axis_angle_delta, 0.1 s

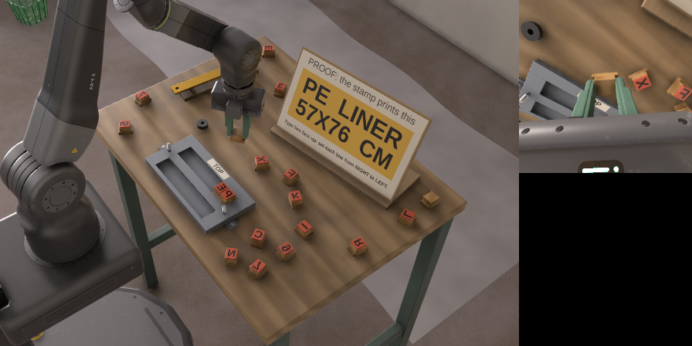R 496 -6 79, -4 1 -100, 65 -76 -3, 26. Base. Camera -72 -870 1114, 39 53 -75, 81 -59 0

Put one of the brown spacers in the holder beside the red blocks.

position: -4.3 -2.2 -0.1; rotation: 0.04 0.09 0.99 20.9; gripper: 1.3
base: 0.0 0.0 0.0
